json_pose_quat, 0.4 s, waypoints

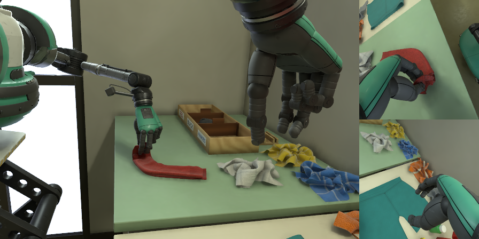R 503 -380 279, -1 1 -100, 89 45 0, 49, tips 15 15 125, 23 79 126, 6 79 126, -10 40 66, -22 39 59. L 393 191 38, -5 18 -98, -24 95 19, 0, tips 17 -45 122, 24 -59 125, 6 -56 123, -10 -43 56, -22 -42 51. Base. Camera 312 -685 377, 22 94 -26, 98 -21 4
{"right": {"position": [0.503, -0.380, 0.279], "rotation": [0.004, -0.526, -0.851, -0.001], "gripper": 0.049, "thumb": [0.015, 0.015, 0.125], "index": [0.023, 0.079, 0.126], "middle": [0.006, 0.079, 0.126], "ring": [-0.010, 0.040, 0.066], "little": [-0.022, 0.039, 0.059]}, "left": {"position": [0.393, 0.191, 0.038], "rotation": [0.014, 0.125, -0.988, -0.092], "gripper": 0.000, "thumb": [0.017, -0.045, 0.122], "index": [0.024, -0.059, 0.125], "middle": [0.006, -0.056, 0.123], "ring": [-0.010, -0.043, 0.056], "little": [-0.022, -0.042, 0.051]}, "base": [0.000, 0.000, 0.000]}

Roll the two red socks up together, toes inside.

{"right": {"position": [0.503, -0.380, 0.278], "middle": [0.006, 0.079, 0.125], "little": [-0.021, 0.038, 0.059]}, "left": {"position": [0.397, 0.180, 0.044], "rotation": [0.030, 0.123, -0.965, -0.232], "thumb": [0.018, -0.064, 0.112], "index": [0.021, -0.044, 0.120], "middle": [0.005, -0.046, 0.119]}}
